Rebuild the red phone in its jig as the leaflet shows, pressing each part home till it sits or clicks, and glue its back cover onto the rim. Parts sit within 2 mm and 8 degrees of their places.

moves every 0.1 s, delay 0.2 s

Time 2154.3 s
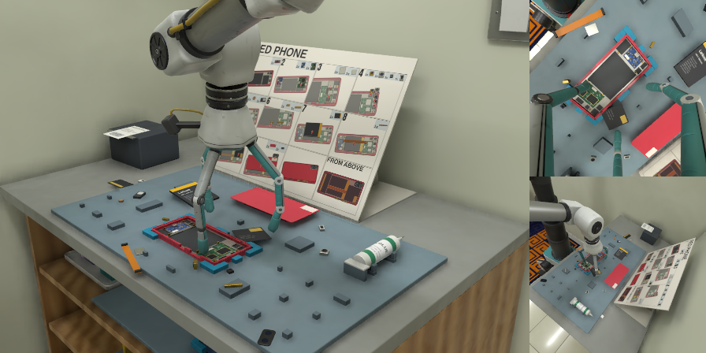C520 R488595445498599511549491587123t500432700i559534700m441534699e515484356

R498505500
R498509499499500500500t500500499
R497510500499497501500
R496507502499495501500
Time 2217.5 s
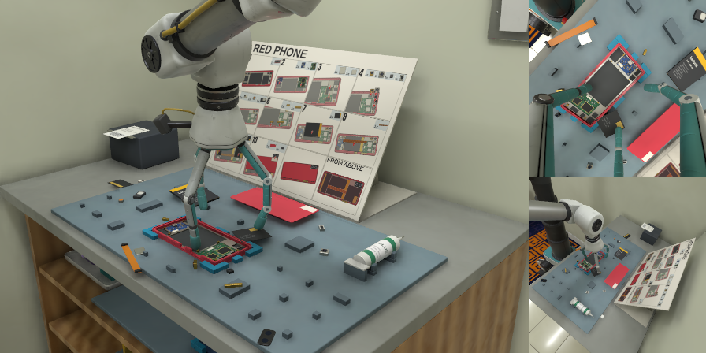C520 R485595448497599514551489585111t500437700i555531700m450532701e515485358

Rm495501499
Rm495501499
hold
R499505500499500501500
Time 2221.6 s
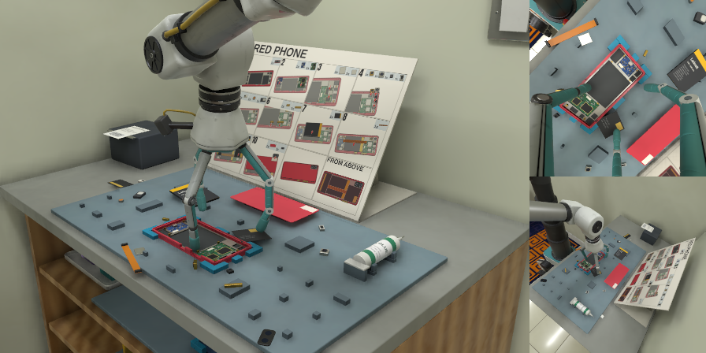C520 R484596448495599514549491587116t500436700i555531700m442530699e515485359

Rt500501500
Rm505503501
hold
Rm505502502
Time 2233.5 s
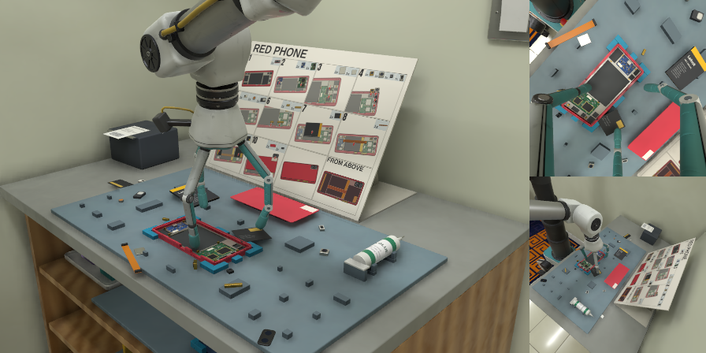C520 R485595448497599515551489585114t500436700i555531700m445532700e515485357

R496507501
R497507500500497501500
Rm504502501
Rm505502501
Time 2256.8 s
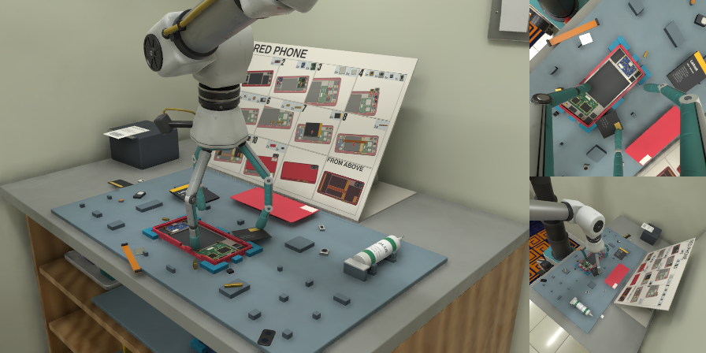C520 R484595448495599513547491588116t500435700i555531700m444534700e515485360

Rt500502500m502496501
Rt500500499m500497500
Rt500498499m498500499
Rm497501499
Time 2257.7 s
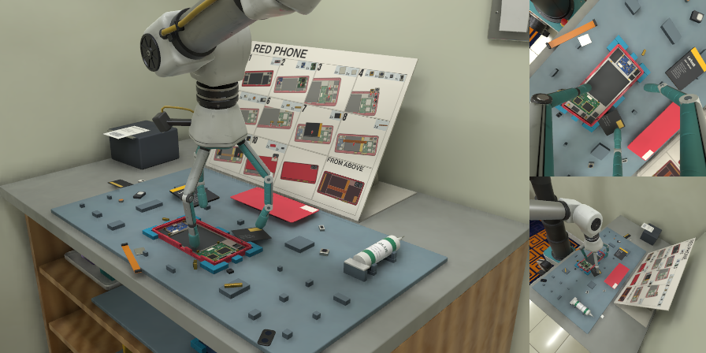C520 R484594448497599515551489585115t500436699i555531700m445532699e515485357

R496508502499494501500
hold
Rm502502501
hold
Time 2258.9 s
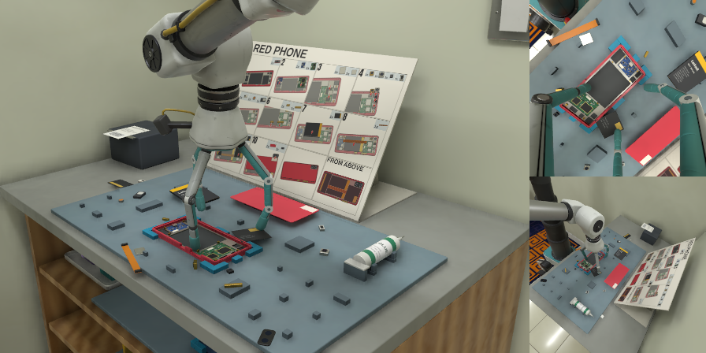C520 R484595448496599513547491588116t500435700i555531700m443533699e515485360

hold
R498508499t500502500m505499501
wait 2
Rm505499501
hold
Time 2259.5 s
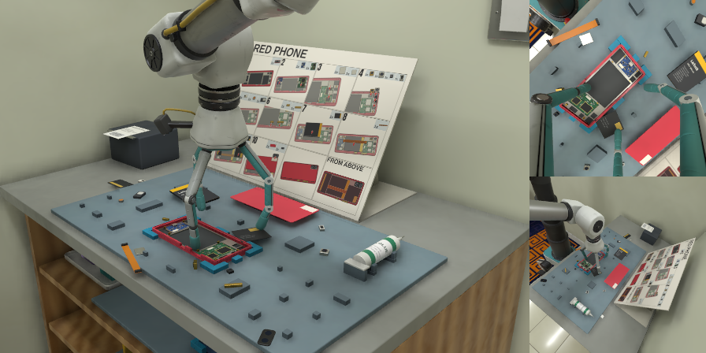C520 R484595448495599513547491588116t500436699i555531700m444533699e515485360

R497507499
R498502498501502500500
R499497497502505499500t500502501m505498502
R499496497
Rm503497501
Rt500499500m500498500
Rm497500499
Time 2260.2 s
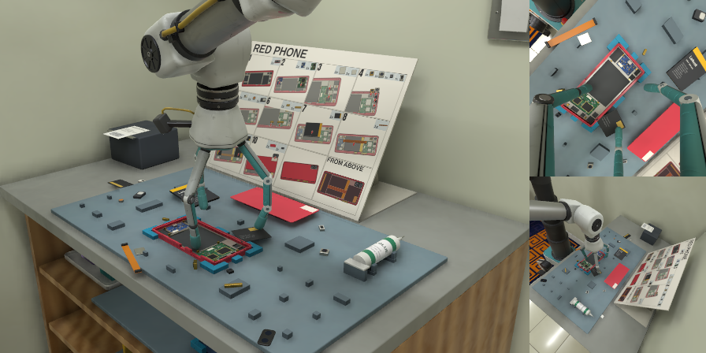C520 R485595448497599514551489585111t500438700i555531700m449532701e515485358

Rm496501499
Rt500499499
R498502500e501497504
R499507500500500501500
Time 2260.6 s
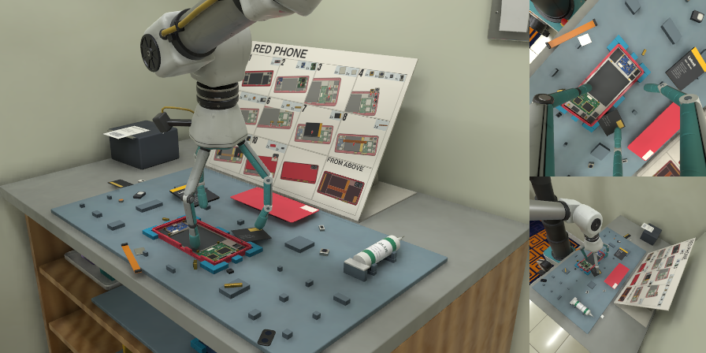C520 R484594448497599515551489585114t500437700i555531700m446531700e515485357

R498510501499499502500
R498509501499496502500
R496507501499494501500m499501500
hold
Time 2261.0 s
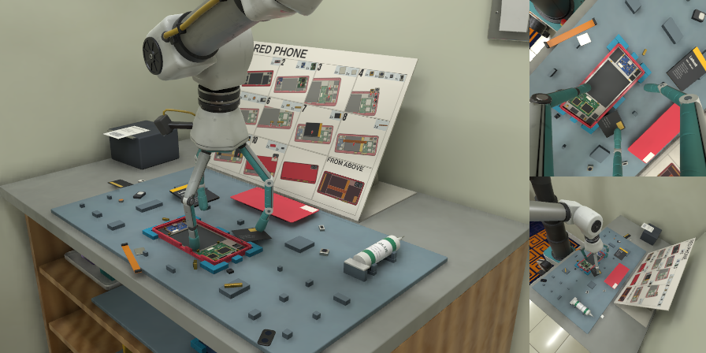C520 R484595448495599514551490586115t500436699i555531700m445531699e515485358

Rt500500501
Rm503502501
Rm503503501
Rm504502501
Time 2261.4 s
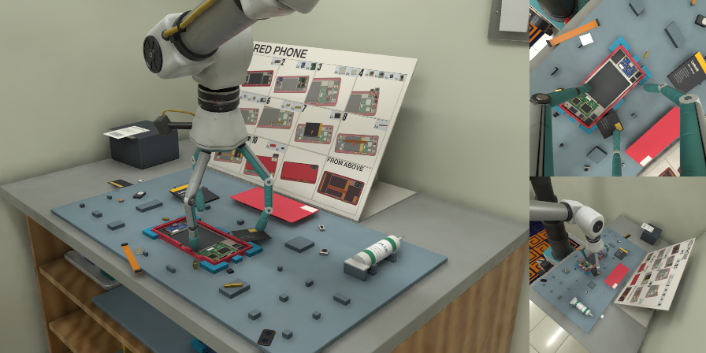C520 R484596448495599513547491588116t500436699i555531700m442531699e515485360

Rm504502501
hold
hold
Rt500501500m504501501
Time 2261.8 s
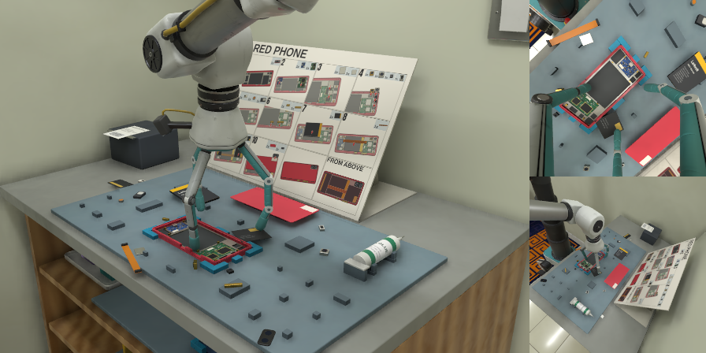C520 R484596448495599513547491588116t500435700i555531700m443532699e515485360

Rm504501502
hold
Rm504500502
hold
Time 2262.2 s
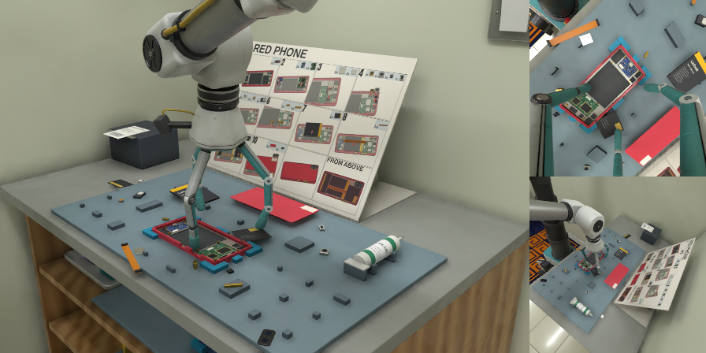C520 R484595448495599513547491588116t500435699i555531700m444533699e515484360

hold
Rt500502501m504499501
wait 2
R499505498501501501500m504498501
R499499497502504500500
R500496497502505499500t500502500m503498501
R499496497
Rt500500499m500498500
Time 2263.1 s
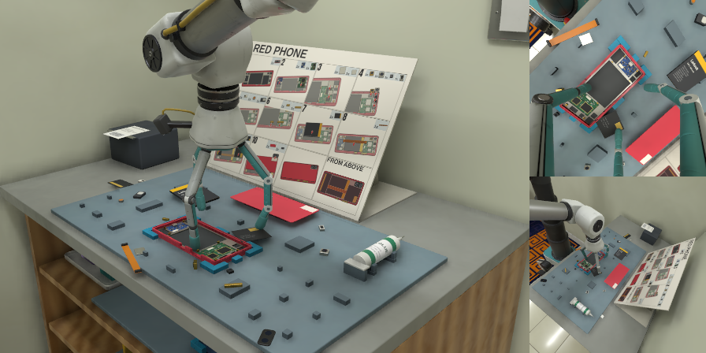C520 R484595448496599513548490587115t500436700i555531700m446534700e515485359

Rt500498500m498500499
Rm497500499
Rt500499500m497501499
hold
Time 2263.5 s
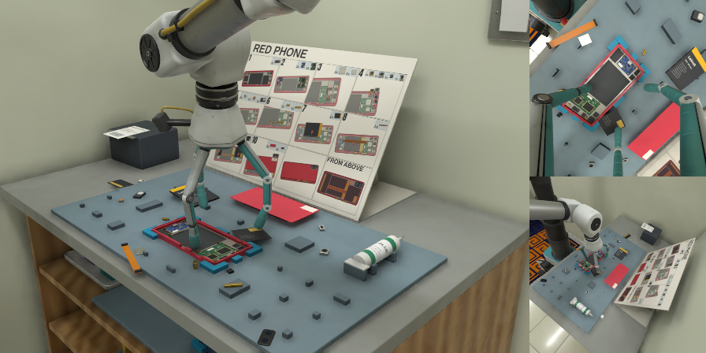C520 R484594448497599515551489585112t500437699i555531700m447531700e515485358

R499505500500500501500
R499509500499500502500
R498511501499497502500
R496508502499495501500
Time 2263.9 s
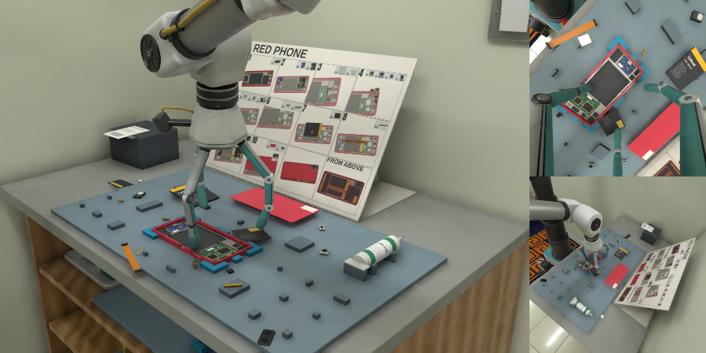C520 R484595448496599515551489585115t500436700i555531700m444532699e515485357

R496507501499495501500
hold
R498506500500498501500m503502501
Rm504502502
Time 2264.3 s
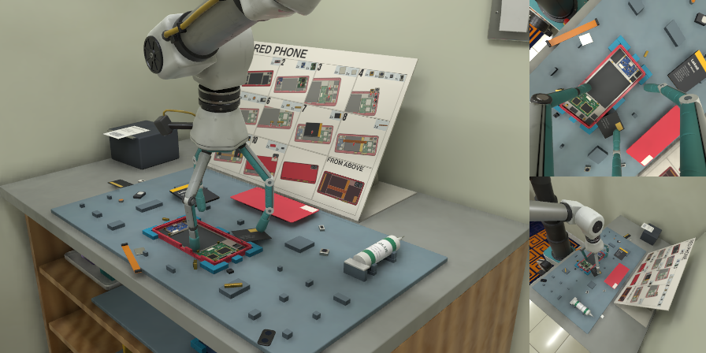C520 R484596448495599513548491587116t500436699i555531700m442531698e515485359

Rm505502502
Rt500501501
Rm505502502
hold
Rt500502500m505501501
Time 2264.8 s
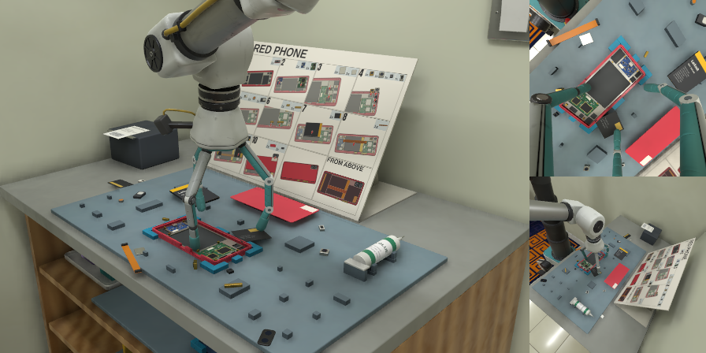C520 R484596448495599513547491588117t500435699i555531700m443532699e515485360

hold
Rm505500501
hold
Rt500502501m504499501
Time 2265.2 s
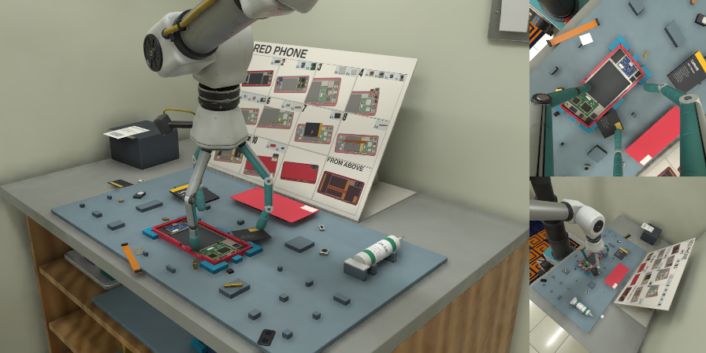C520 R484595448495599513547491588116t500435699i555531700m444533699e515485360

hold
Rt500503501m504498501
Rt500503500
Rm504498501
R497507499t500503500
R498502498502502500500m504497501
R499496497502505499500
R499495497502505499500
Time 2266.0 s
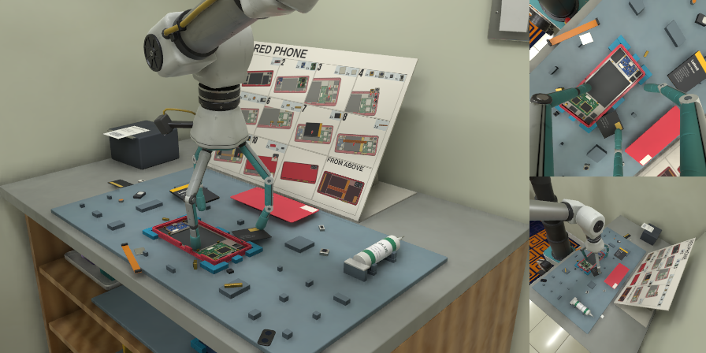C520 R484595448495599513547491588115t500436699i555531700m445533699e515485360

hold
Rt500499500m498500500
Rt500498500m497501499
Rm497501499
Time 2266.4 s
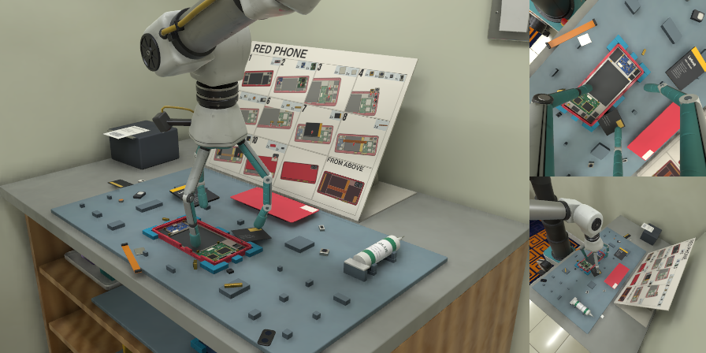C520 R484594448497599515551489585111t500438700i555531700m448531700e515485358

hold
R498503499
R499508499500500501500
R498511500499499502500
R497510501499496502500
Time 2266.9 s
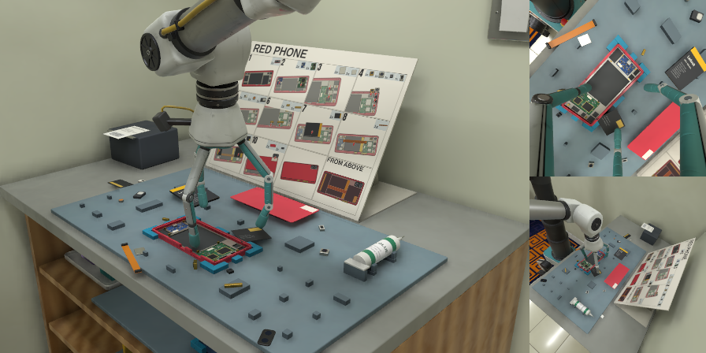C520 R484594448497599515551489585114t500436700i555531700m445532699e515485358

R496507501499494502500
R496507501m500501501e500499507
Rm502502501e500499505
hold
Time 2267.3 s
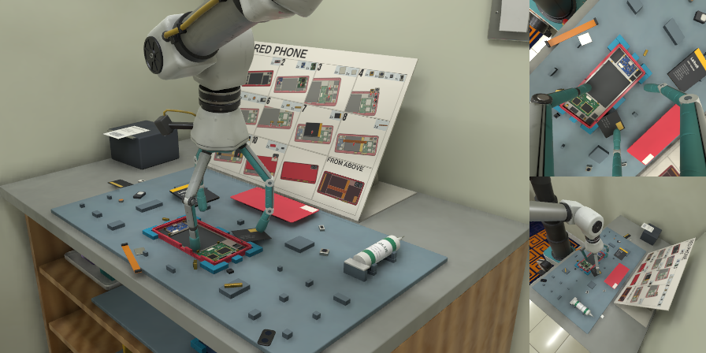C520 R484596448495599514549491587115t500436699i555531700m443531699e515485359

Rm504502501
Rm504502502
Rm504502502
Rm504502502
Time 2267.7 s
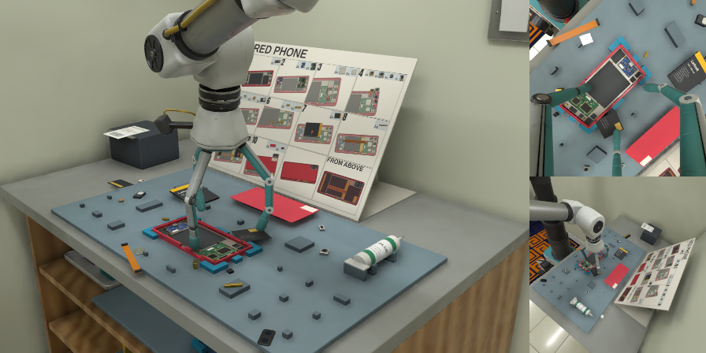C520 R484596448495599513547491588116t500436699i555531700m442531699e515484360

Rm504502501
Rm505501501
hold
hold
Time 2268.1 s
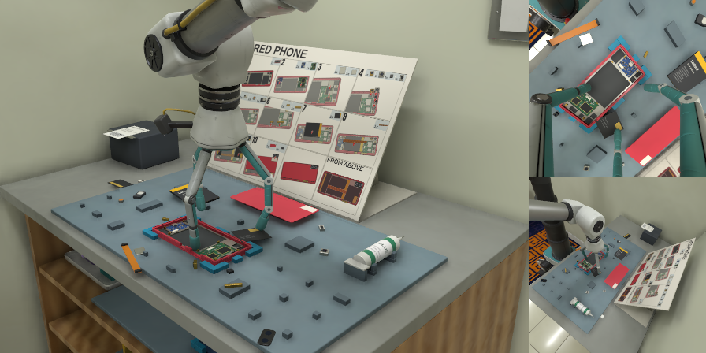C520 R484595448495599513547491588116t500435699i555531700m444533699e515484360

Rt500501501
hold
hold
Rt500502500m504499502
hold
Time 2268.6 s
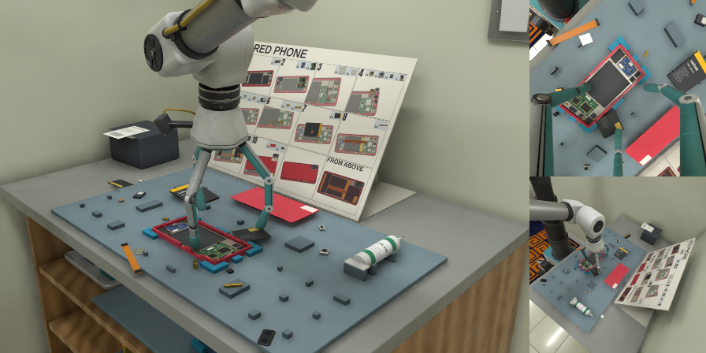C520 R484595448495599513547491588116t500435700i555531700m445533699e515484360

hold
R498505498501501501500m504498501
R499499497502504500500t500502501
R499496496503505499500
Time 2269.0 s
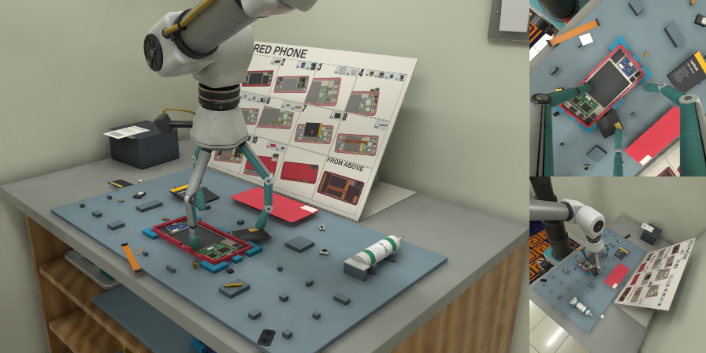C520 R484595448495599513547491588116t500435699i555531700m444533700e515484360

R499496497m502496501
Rm500497500
Rt500499499m498500499
Rm497501499
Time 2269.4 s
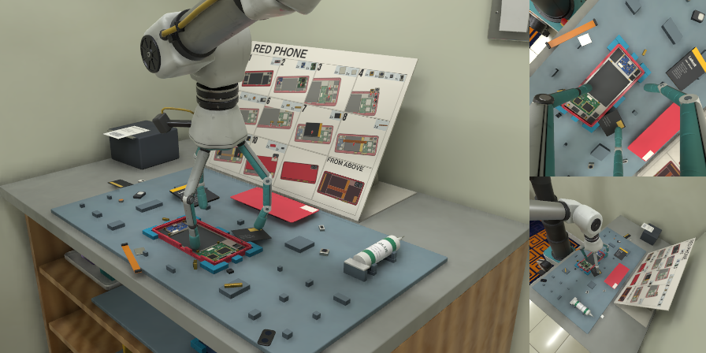C520 R484594448497599515551489585112t500437700i555531700m448531701e515485358

hold
hold
R498505500499500501500
R498509500
R497511501498497502500
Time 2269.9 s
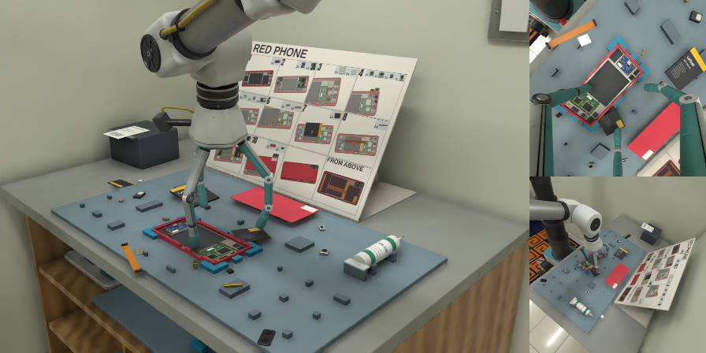C520 R484594448496599516551488585114t500436699i555531700m445532700e515484357

R497508501499495501500
R496507501499495501500m500501500
hold
R498506500500498501500
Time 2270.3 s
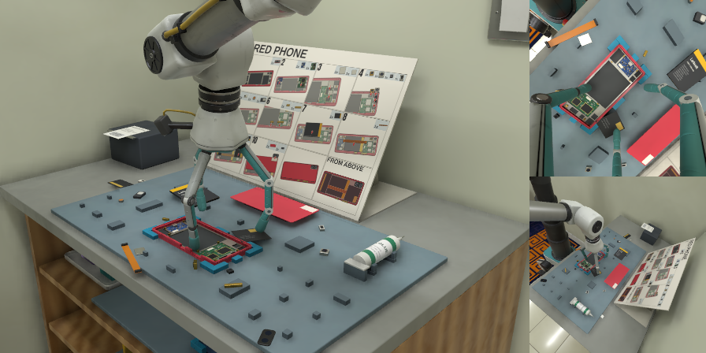C520 R484596448495599514549490587115t500436699i555531700m443530699e515485359

Rt500499501m503503501
Rm504503502
hold
Rm504502502
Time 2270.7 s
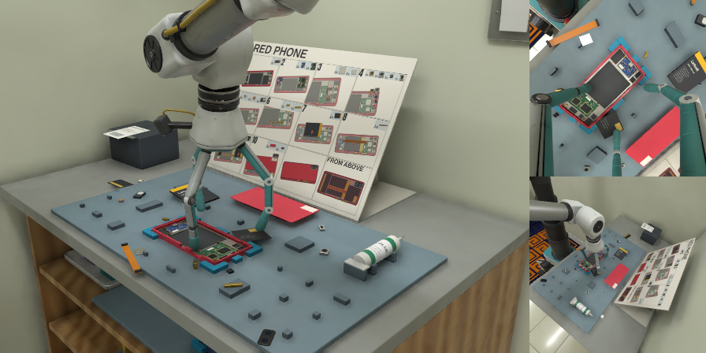C520 R484596448495599513548491588116t500436699i555531700m442531698e515485360

Rm504502501
Rm504502501
hold
Rt500501500m504501501
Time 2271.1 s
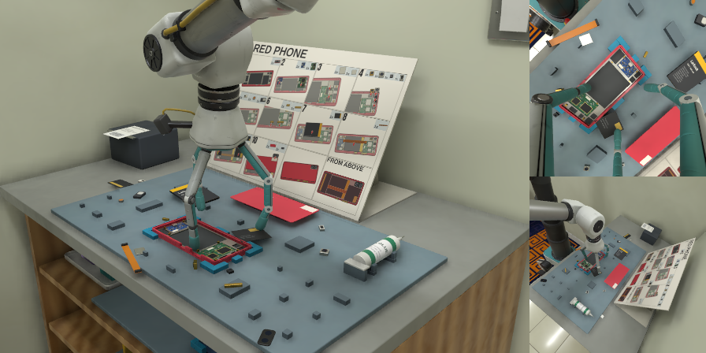C520 R484595448495599513548491587116t500435700i555531700m444533699e515485360

hold
Rm504500501
hold
Rm504499501
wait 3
R499502497501502500500m504498502
R499497496502505499500
R499496497m503497501
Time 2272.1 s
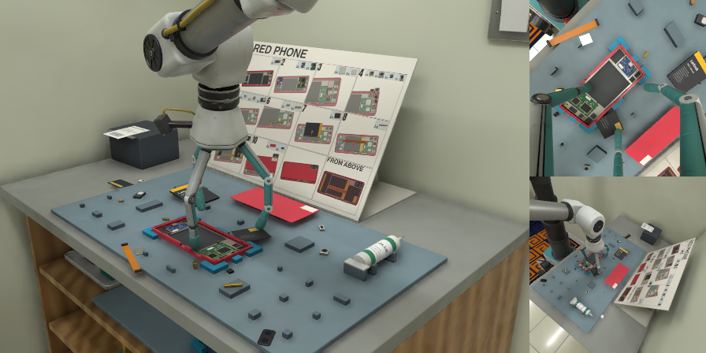C520 R484595448495599513548491588116t500436699i555531700m445533699e515485360

R499496498
R498498499501501500500m499498500
Rm497501499
hold
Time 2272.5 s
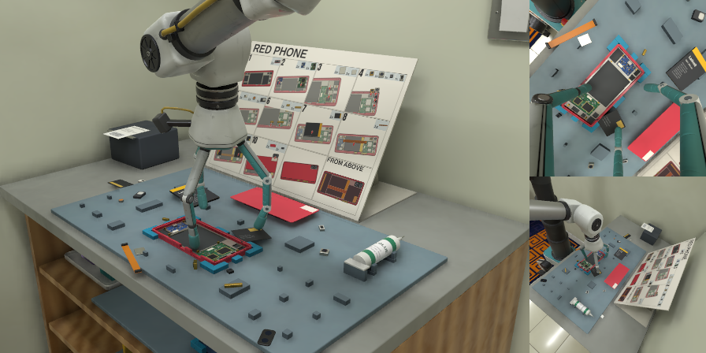C520 R484594448497599514551489585112t500436700i555531700m448531701e515485358

hold
R499505499500500501500
R499509500499499501500
R498511500499497502500
R496508502499494501500
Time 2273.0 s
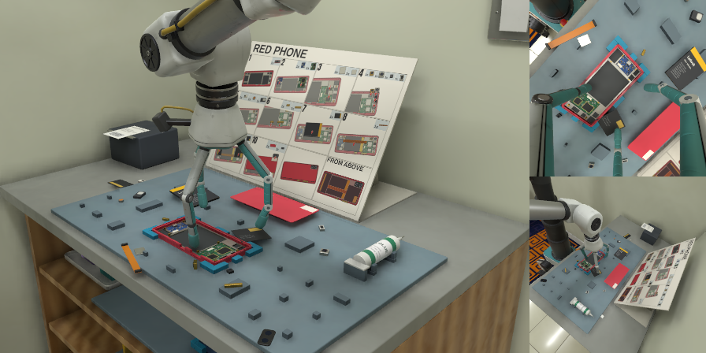C520 R484594448496599515552489585114t500436700i555531700m445532700e515485357

Rm500501500
R497507501500496501500
R498506500500498501500m503502501
hold
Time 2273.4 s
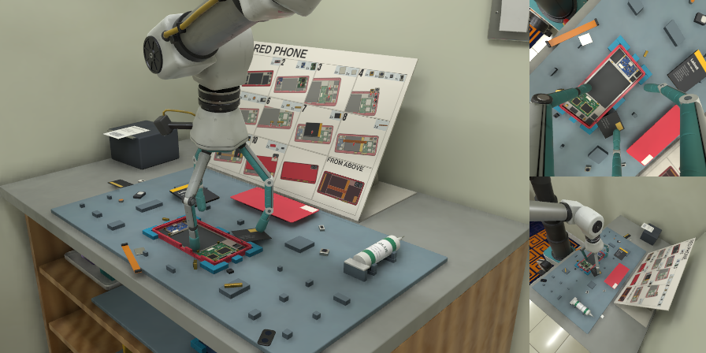C520 R484596448495599513548491587116t500436699i555531700m442531699e515485359

Rm504502502
Rm505502502
hold
hold
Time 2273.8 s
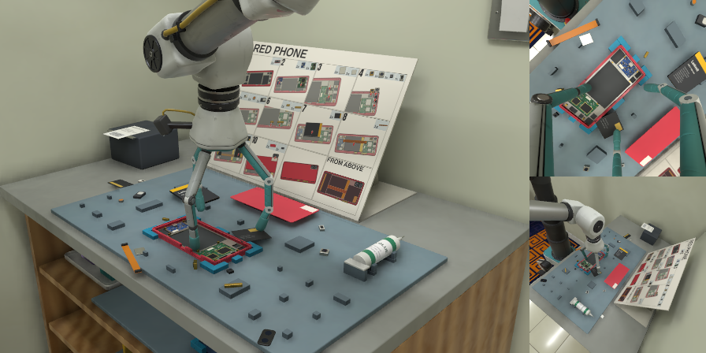C520 R484596448495599513547491588116t500436699i555531700m442532699e515485360

Rm505501501
hold
Rm505500501
hold
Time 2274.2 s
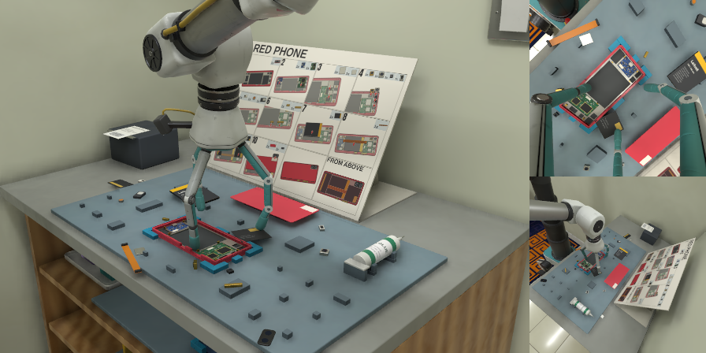C520 R484595448495599513547491588116t500436699i555531700m444533699e515485360

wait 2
Rm504499501
hold
Rm504498501
R498507498
R499502497502502500500e501498498
R499497496502505499500
R499495497502505499500m503497501
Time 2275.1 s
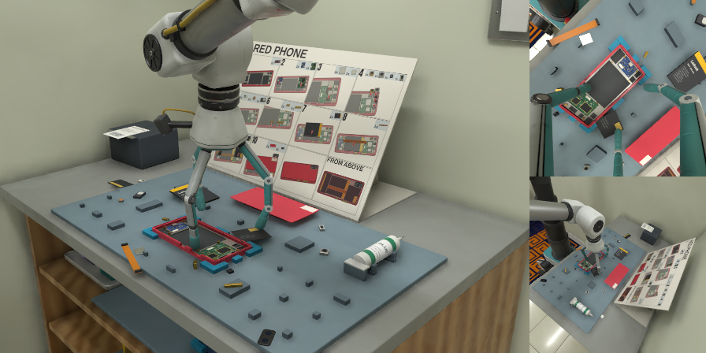C520 R484595448495599513547491588116t500436699i555531700m445533699e515485360

Rm501496501
Rm499499500
Rm497501499
hold
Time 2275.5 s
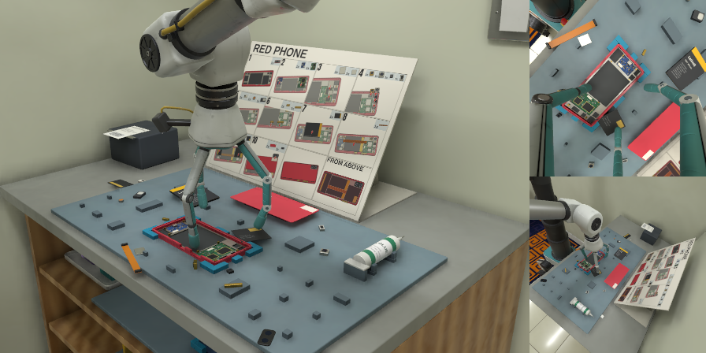C520 R484594448497599515551489585112t500436700i555531700m448530700e515484358

hold
R499505499500500501500
R499510499499500502500
R498511500499497502500
R497508502499494501500
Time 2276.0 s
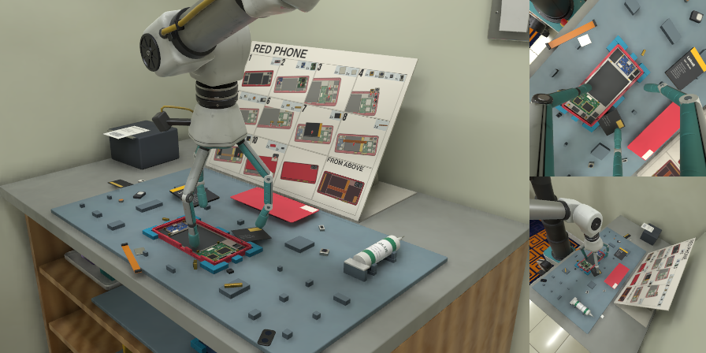C520 R484594448497599515551489585114t500436700i555531700m445532699e515484358

Rm500501501
R497507501500496501500
hold
Rm503503501
